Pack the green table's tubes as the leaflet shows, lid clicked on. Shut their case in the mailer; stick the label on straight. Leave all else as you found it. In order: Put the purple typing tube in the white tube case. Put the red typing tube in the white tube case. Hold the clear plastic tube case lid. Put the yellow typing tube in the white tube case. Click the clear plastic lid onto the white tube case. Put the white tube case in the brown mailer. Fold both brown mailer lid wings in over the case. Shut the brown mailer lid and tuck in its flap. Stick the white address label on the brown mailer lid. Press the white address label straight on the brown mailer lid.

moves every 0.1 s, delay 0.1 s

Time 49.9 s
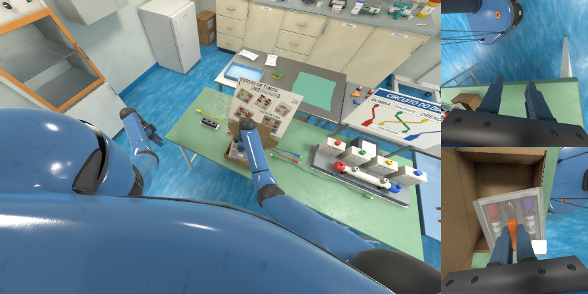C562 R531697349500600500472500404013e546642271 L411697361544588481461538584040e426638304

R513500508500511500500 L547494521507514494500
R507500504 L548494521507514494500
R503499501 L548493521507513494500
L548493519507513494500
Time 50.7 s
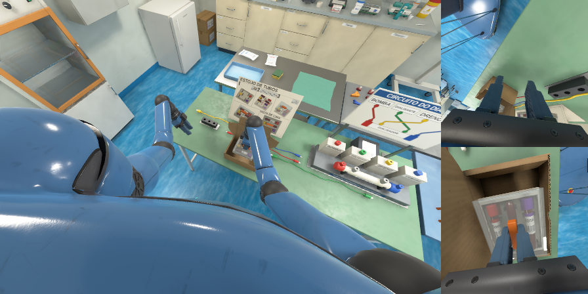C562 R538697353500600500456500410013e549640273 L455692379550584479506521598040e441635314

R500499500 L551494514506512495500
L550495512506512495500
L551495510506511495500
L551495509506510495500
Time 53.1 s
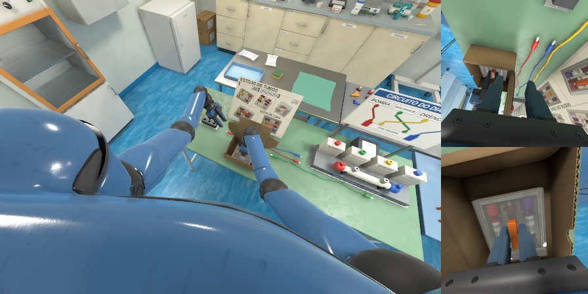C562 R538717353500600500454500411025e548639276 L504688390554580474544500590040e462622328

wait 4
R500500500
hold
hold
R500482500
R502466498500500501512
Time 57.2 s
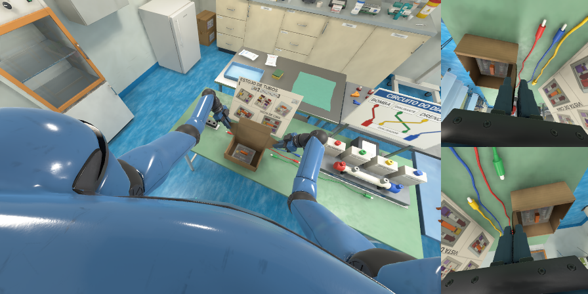C562 R578690353447580528454500411006e574643265 L515689385553580472546500589008e467624326

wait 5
L499500500
hold
hold
R499499498499505500500 L498500498500495500500
R498499496499511500500 L497500496500489500500
R496499494500515500500 L496501494500485500500
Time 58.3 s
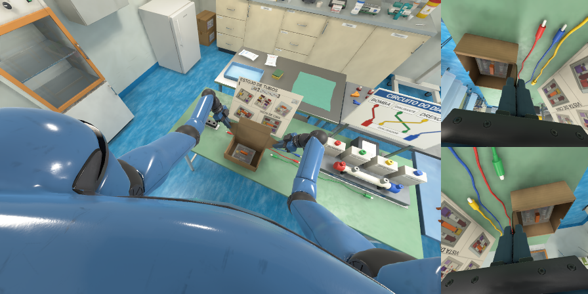C562 R578690352447580529451500413006e573644263 L514689385554580474543500590006e466626324

R495499493500517500500 L496501492500482500500
R495499493500518500500 L497501492500482500500
R495499495500518500500 L498500492500482500500
R495500496500518500500 L499500492500482500500
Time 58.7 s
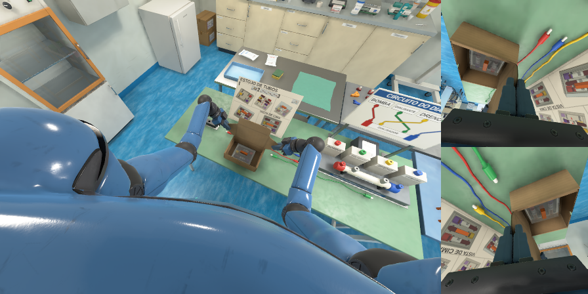C562 R576690350456580541431500428006e568649254 L513690382559580488519500598006e463637311

R494500496501518500500 L501501492501482500500
R493500496501518500500 L502501492501482499500
R492499496501518499500 L502500491501482499500
R492499497501517499500 L503500491501482500500
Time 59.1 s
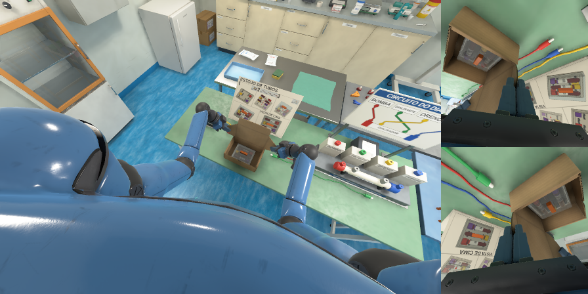C562 R574690348469580552414500450006e562652243 L512690379560580506491500600006e460645298

R492500498501517500500 L503501492501482500500
R492500498502518500500 L504501492501483499500
R492500498502518499500 L504501491501483498500
R491500498502517499500 L504501491502482498500
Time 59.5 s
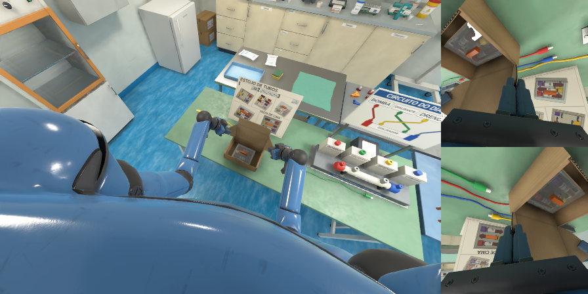C562 R571690346486579560403501475006e557653235 L513690376557579523464498593006e459650285

R491501498503517499500 L504502492502482498500
R491501499503517499500 L504502492502483498500
R492501499503517500500 L504502492502483498500
R492501499504517500500 L505503492503483497500
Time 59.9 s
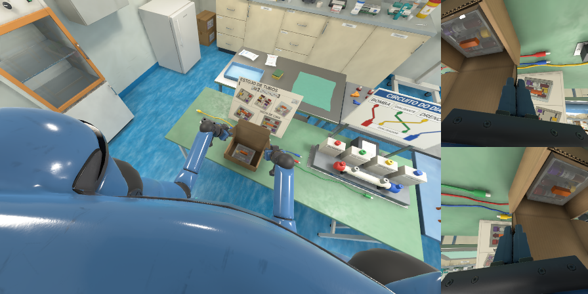C562 R567690345504577564400503502006e555654229 L514690372551576540440497580006e457652274

R491502499505517499500 L505503492503483497500
R491503499505517499500 L505504493503483496500
R492502499506516500500 L504504493504483495500
R492503499508515499500 L503505493506485494500
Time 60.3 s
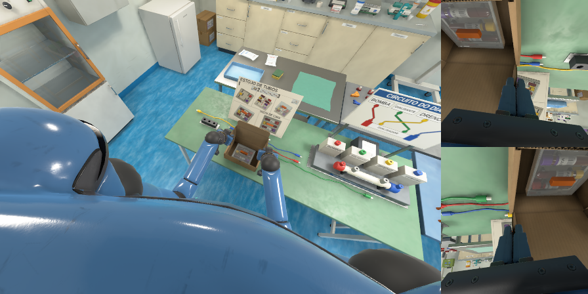C562 R564691345522572566404503529006e555654226 L516691369541571556421498561006e455653265

R493505497510513497500 L502507492508488494500
R494507495513508496500 L500509492511491493500
R495509494515505494500 L498511492513495492500
R496510493515502493500 L497513493514498492500
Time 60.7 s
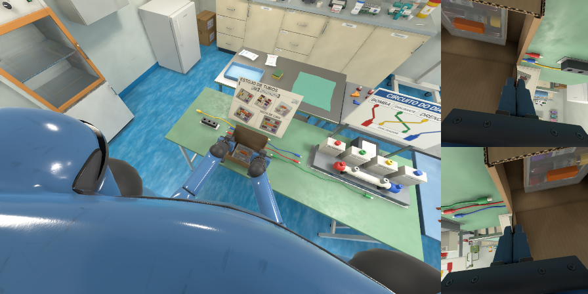C562 R561693343537559571411500547006e556654223 L517693366536559572411500545006e451654257

R496510493514499492500 L496513494514500493500
R498508495510499494500 L497511495511501495500
R499506498507499497500 L499508497507501497500
R499504499505500497500 L498506499505500498500
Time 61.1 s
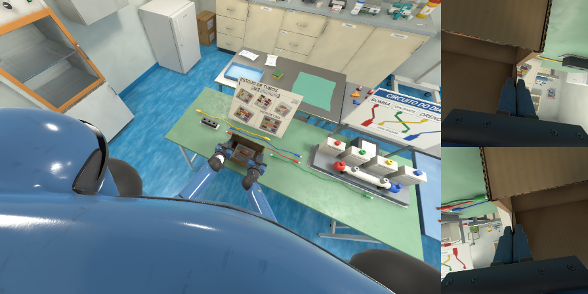C562 R559698341543539582412499547006e557653220 L516697363541538583410501544006e447653252

R499504498504500497500 L499505499505500498500
R499504499504500498500 L499505499505500499500
R500503499504500498500 L499504499504500499500
R500503499503500498500 L500504498503500498500
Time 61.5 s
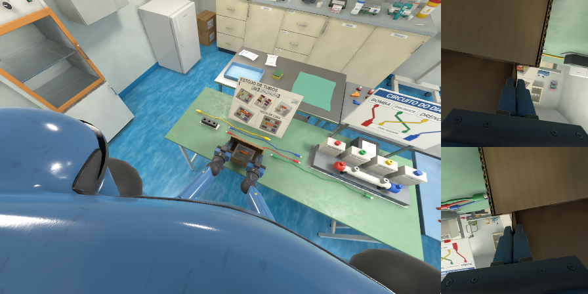C562 R559699340544530585411499546006e557653220 L515699362543529585411500545006e446653252

R500503499503500498500 L499505499503499498500
R499503499503500498500 L499505499503500499500
R499504499503500498500 L499505499504500499500
R499504498503500498500 L499505499504500498510
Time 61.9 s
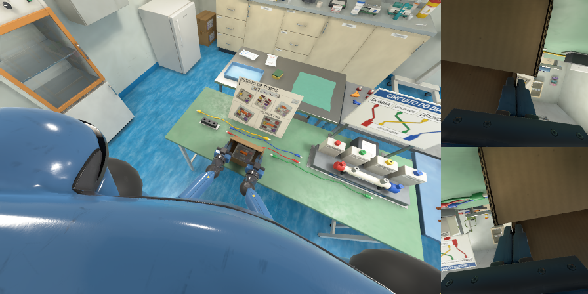C562 R558701340545524586411500546006e557653221 L515701362544524587411500545006e447653252

R500503499503500498500 L500504499503501498500
hold
R500500500
hold
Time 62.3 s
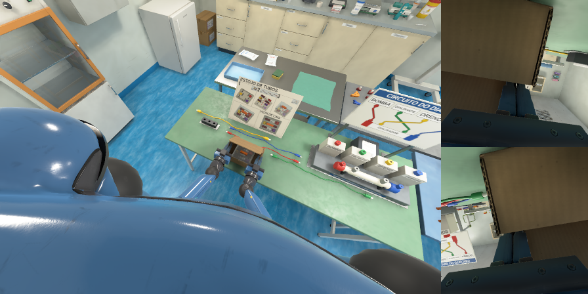C562 R558702339545519587411500546006e557653222 L515702361545519587411500546010e447653253

hold
hold
hold
L492496485
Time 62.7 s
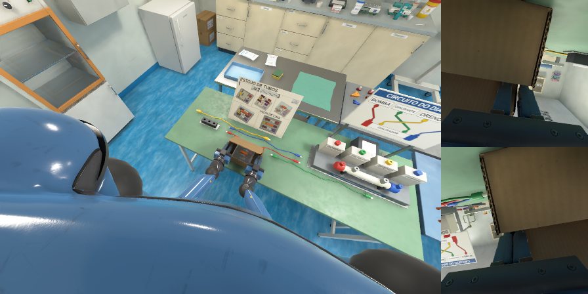C562 R558702339545519587411500546006e557653222 L515702361545519587411500546016e447653253

L486492471499500499540
L488490475498498497540
L494489486496497496540
L497490491495496495540
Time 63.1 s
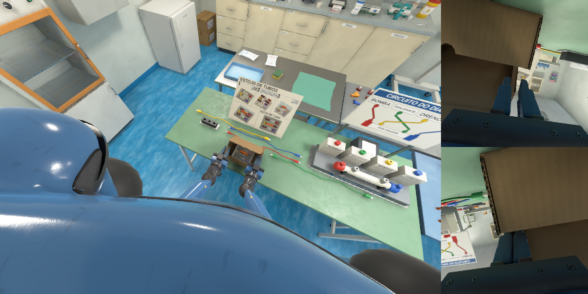C562 R558702339545519587411500546006e557653222 L510699353544520588410504544023e441652245

L498490492494496494528
L499487492493495493500
L500485493492494492500
L501483493490493490500
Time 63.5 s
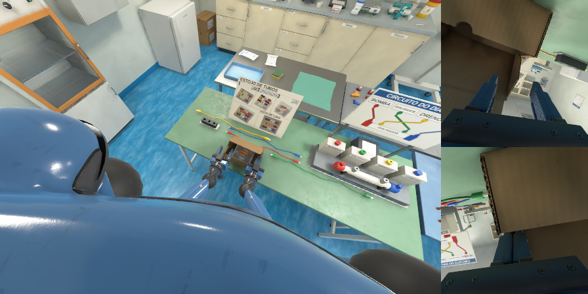C562 R558702339545519587411500546006e557653222 L509693349540524588408517537058e436650242

L500482493488492489500
L501481492488492488500
L501481492488492488500
L501481492488492488500
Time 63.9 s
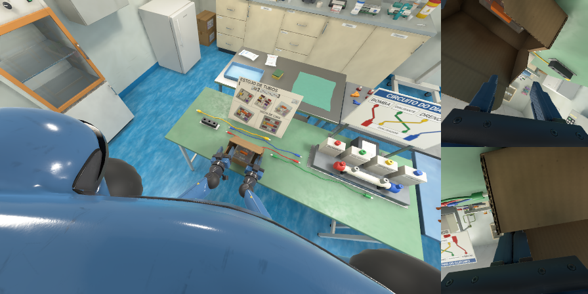C562 R558702339545519587411500546006e557653222 L510686346535532588409535523058e432649241

L502480491488492488500
L502480491488492489500
L501480492489492489500
L501480492489492488500
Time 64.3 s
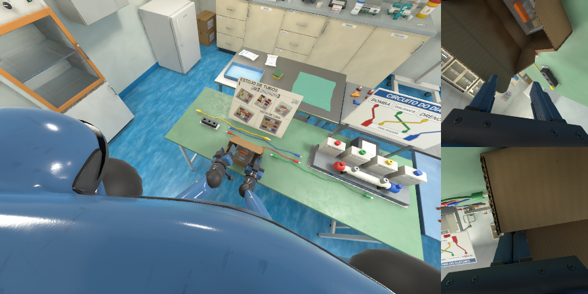C562 R558702339545519587411500546006e557653222 L510676341530544585417556501058e430649242

L501480492488492488500
L503481493488492488500
L505482495488492489500
L510484499488492489500
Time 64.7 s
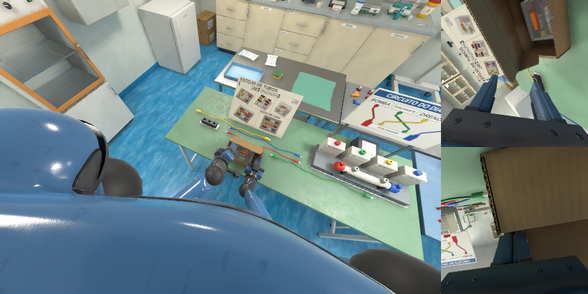C562 R558702339545519587411500546006e557653222 L511667337529553579430568480058e430649244

L517488504488491488500
L524493511488491488500
L530496516489492489500
L533498519489492489500
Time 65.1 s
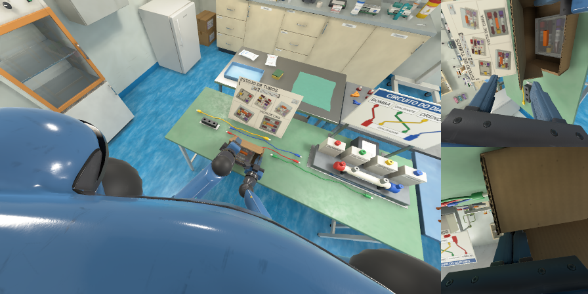C562 R558702339545519587411500546006e557653222 L520662340530562573447574458058e440652251

L535498520488492488500
L529503515488493490500
L519511505488495495500
L511519497488497498500
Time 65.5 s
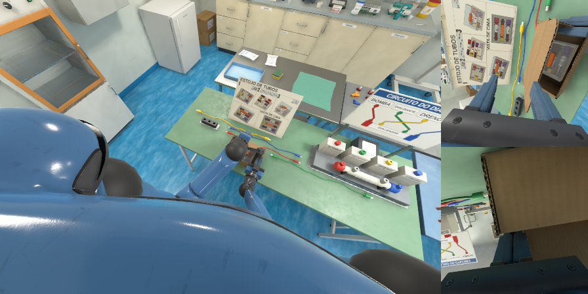C562 R559702339546519587412500547007e557653222 L532663347531570564464571440058e456654263

L505524492489499501500
L504526493490500503500
L500526495490499504500
L499525496490500504500
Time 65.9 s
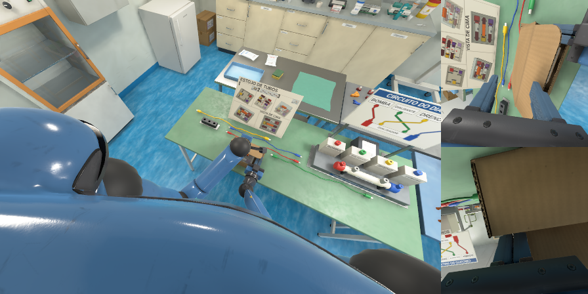C562 R559702339546519587411500547006e557653222 L533671344526582552462558428057e460653266

L499526499490500505500
R498498501500499500500 L500527502489500505500
L503526506489500505500
L504523509490500505500
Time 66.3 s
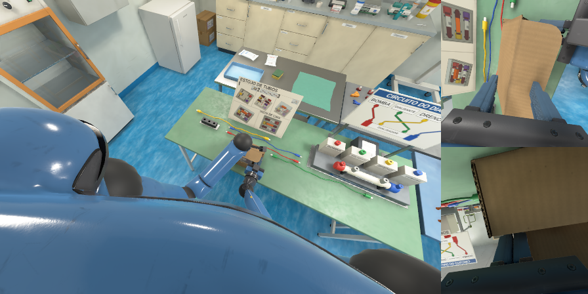C562 R559702339545519587411500546006e557653222 L534682345519591537459542419058e465652271

L505521510491500505500
R499498500 L504516507494500503500
L501508503
L499503500500501500500
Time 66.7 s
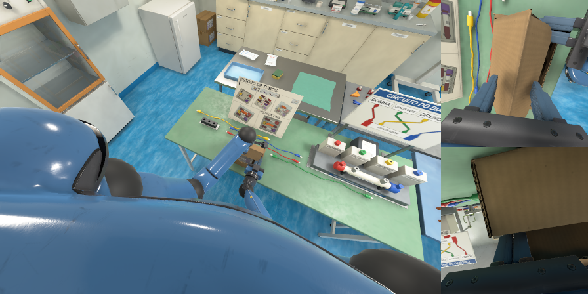C562 R558702339545519587411500546006e557653222 L535688348513596526457529415058e471650278

hold
L499502500500500500489
L500502500
hold
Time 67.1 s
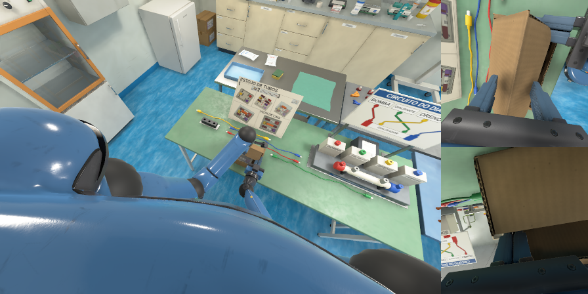C562 R558702339545519587411500546006e557653222 L535689348513596525456529415058e472649279

hold
hold
hold
hold
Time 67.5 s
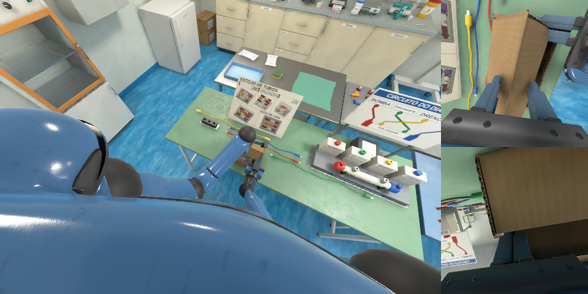C562 R558702339545519587411500546006e557653222 L535689348513596526456529415048e472649279

hold
R500500500500500500516
hold
hold
hold
